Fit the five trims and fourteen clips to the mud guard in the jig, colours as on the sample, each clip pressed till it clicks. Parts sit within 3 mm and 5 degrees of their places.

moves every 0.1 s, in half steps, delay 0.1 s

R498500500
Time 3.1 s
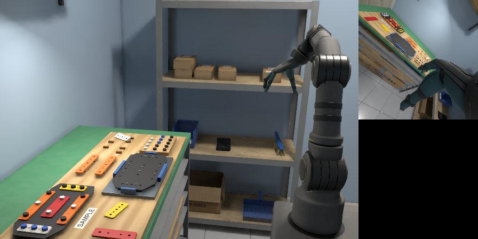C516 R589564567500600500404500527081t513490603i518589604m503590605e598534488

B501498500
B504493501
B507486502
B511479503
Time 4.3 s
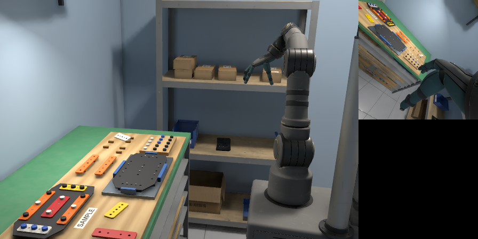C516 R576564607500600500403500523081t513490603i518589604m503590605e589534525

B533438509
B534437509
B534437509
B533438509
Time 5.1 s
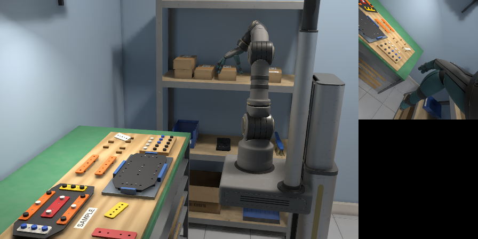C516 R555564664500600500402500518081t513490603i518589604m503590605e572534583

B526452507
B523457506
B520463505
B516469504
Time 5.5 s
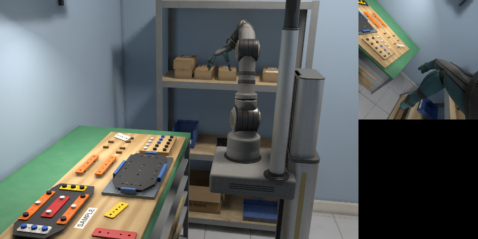C516 R546564685500600500401500516081t513490603i518589604m503590605e565534605

B513475503
B510481503
B506488502
hold
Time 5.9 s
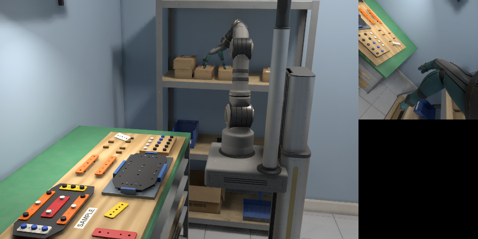C516 R541564695500600500401500515081t513490603i518589604m503590605e560534617

hold
hold
hold
hold
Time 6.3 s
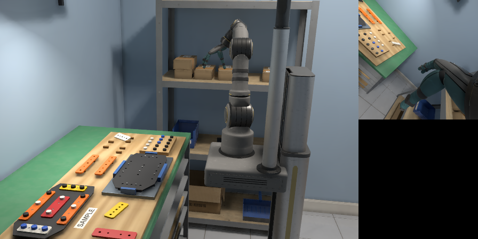C516 R541564695500600500401500515081t513490603i518589604m503590605e560534619

hold
hold
R498504500
R498518500e500518500
R498532500e500534500
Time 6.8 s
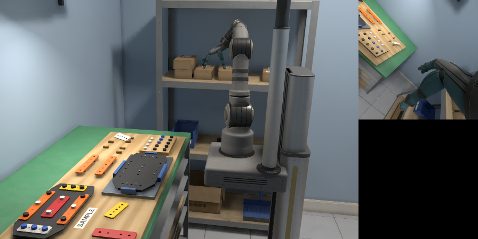C516 R541565695500600500401500515081t513490603i518589604m503590605e560534619

R498538500e500544502
R498530500e500534500
hold
hold
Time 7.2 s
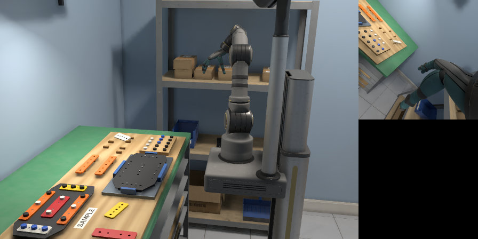C516 R541571695500600500401500515081t513490603i518589604m503590605e560541619

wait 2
Rm500498500
Ri498500500m500483498
Ri496500500m500460486
Ri496500500m501453466
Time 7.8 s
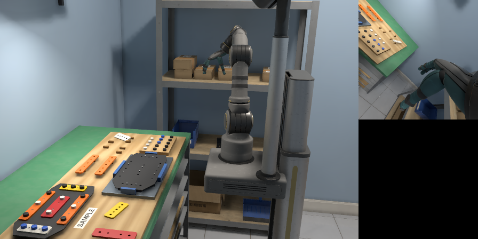C516 R541571695500600500401500515081t513490603i517589604m503578604e560541619

Ri497500500m502467462
Rm502487472
Rm501497488
Rm500499496
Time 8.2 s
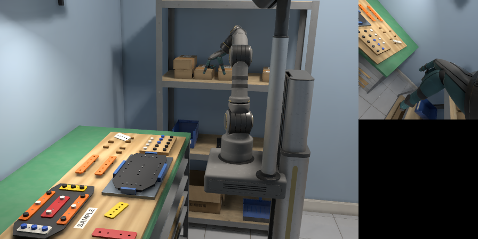C516 R541571695500600500401500515061t513490603i513589604m505537565e560541619

Rt500501500i500499500
R486506494500496498500t500506501i500494501
R468516487500492498500t500509499i500489497
R439526476500486496500t500512494i500485489
R417536465500482494500t500513488i500487487
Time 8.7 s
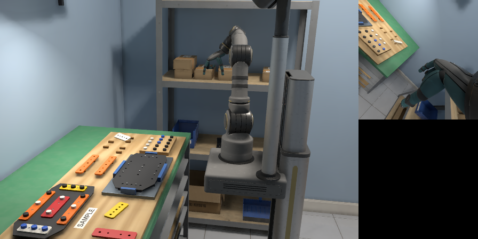C516 R539572694500600500401500513051t513495604i513582605m505536563e560541618

R401542457500476492500t500511488i500490490
R392544453500474492500t500510492i500497496
R390544453500472492500t500504496i500497499
R388544452500472492500t500503499i500498500
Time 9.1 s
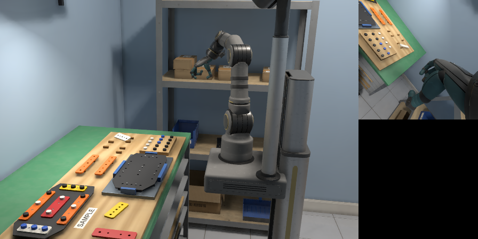C516 R523579688505600500400505500029t513510592i513567591m505536563e558540614

R390546451500472492500t500503499m500500499
R390546451500472492500t499500500
R392546451502474492500t500502499i500497499
R390548451502474492500t500499500i500501500
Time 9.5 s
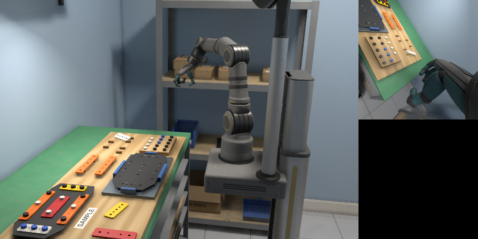C516 R503588679510599501402510482024t513514590i513565591m505537562e555541615

R392550453502474492500t501500500i500501500
R392550453502472492500i500501500
R392552453504472492500
R394554453504472494500
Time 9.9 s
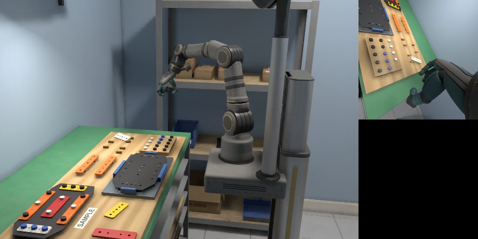C516 R483597670516599504407516466025t513514590i513565591m505536562e549542620

R396558453504472494500
R398558453504472494500
R398562453504474494500
R401566455504474494500
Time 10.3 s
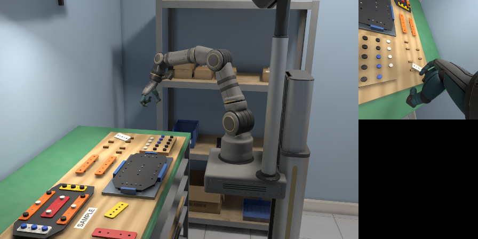C516 R464607662519598510416522450024t514514590i513565591m505536562e538547627

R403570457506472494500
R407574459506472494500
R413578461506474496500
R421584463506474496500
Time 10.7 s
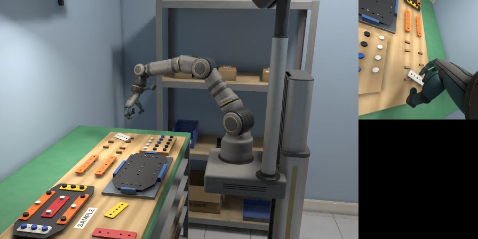C516 R446620654522596516427527437024t514514590i513565591m505536562e523558632

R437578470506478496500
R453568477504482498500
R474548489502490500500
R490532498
